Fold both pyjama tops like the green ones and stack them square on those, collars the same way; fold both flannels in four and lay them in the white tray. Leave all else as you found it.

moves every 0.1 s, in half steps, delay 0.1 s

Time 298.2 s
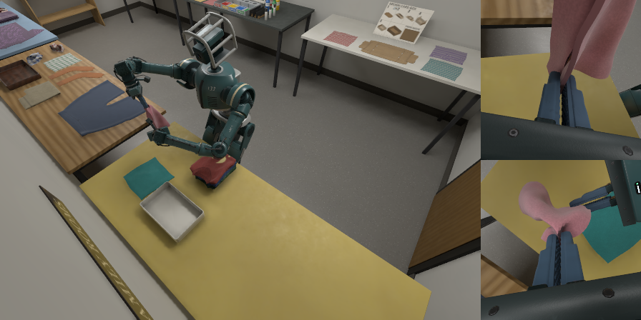C551 R368700501520598492529487405004e338678571 L374735491460553575588500547004e467727445

hold
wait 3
R500504498500506502500 L505500493496500499500
R497508496498512502500 L512498484493496495500
R495514495499518504500 L521496475489494493500
R493518493499524504500 L526496468485492492500e523472479
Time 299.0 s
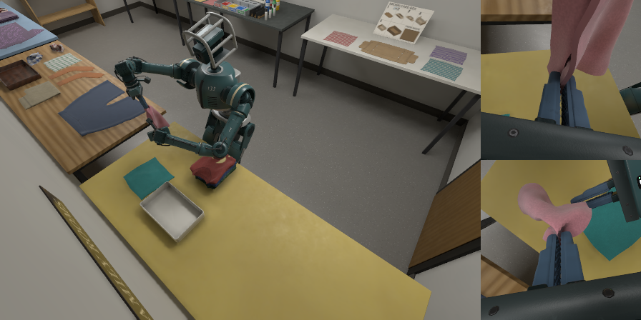C551 R367701501518598491525487404004e338678571 L375734490460555573588500548004e468725444

R493518491499526506500 L526498466485492490500e523468479
R493520491497526506500 L524496468485492490500
R493520491497528506500 L522494469485492490500
R491520491499528504500 L522494469485492490500
R492520489499526504500 L520496469483490490500
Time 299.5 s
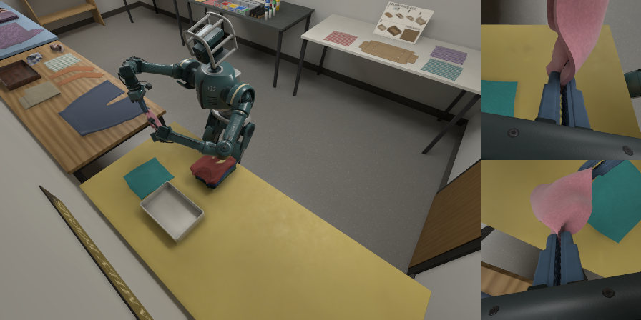C551 R365706498510598486502485401004e337679573 L381733481460568562584500555004e474718439

R494522489499524504500 L516496472481490491500
R494524487499522504500 L517492474480490489500
R492524487499522504500 L517492474478488489500
R494524487501522504500 L514492472477488491500
R494526487501520504500e501498494 L513492474477488491500
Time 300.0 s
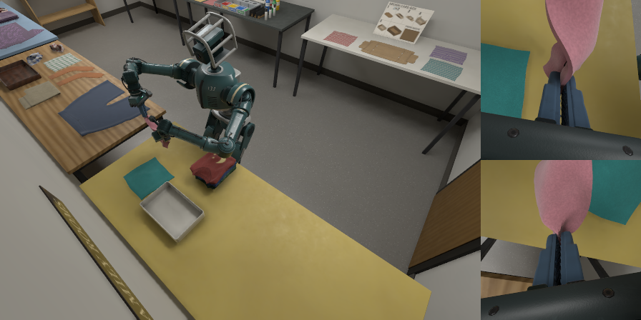C551 R363712495503599483481484403004e337680572 L386732473462581544578502562004e477710436

R494526485501520504500 L513492474477488491500
R494524485498520502500 L511492476477488491500
R494524485500520502500 L509494477477488491500
R492524487501520504500 L505494479477488491500
R492522487501520504500 L504494481478490487500
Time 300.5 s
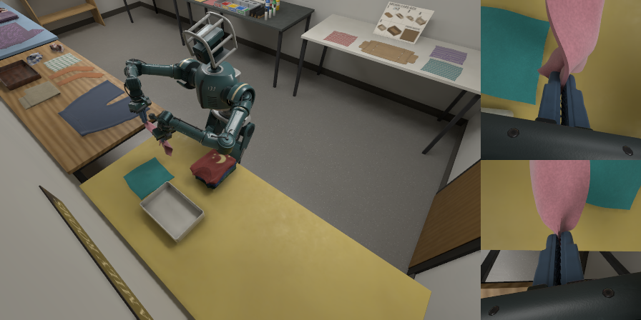C551 R362719491497599483464483408004e337681569 L389729466466592521571511569004e477702435

R494520487500520502500 L504494483480490485500
R492520487500520502500 L502494484480490485500
R492520487500518502500 L502496482479490483500
R494518487500518502500 L500496486481490482500
R494516489500518502500 L498496486482490484500
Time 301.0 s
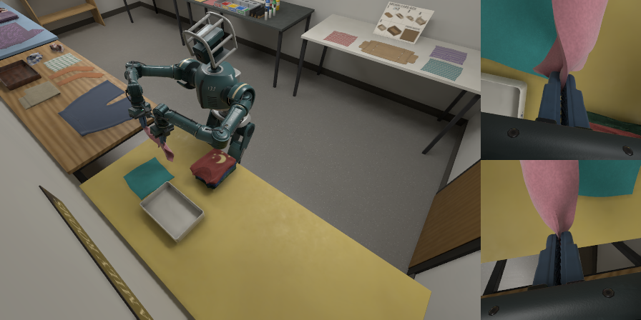C551 R360725488491598485448483416004e338682565 L390728461478598500567515573004e471694438

R495512491500516500500 L498498488486492486500
R495508493500512500500 L499498492488494489500
Le493488505
hold
hold
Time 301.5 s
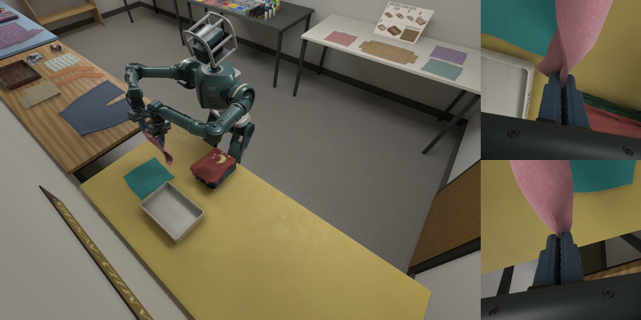C551 R358728485489598487439482423004e338683563 L390727459489598487564517575003e465689441

R500500500
hold
hold
hold
hold
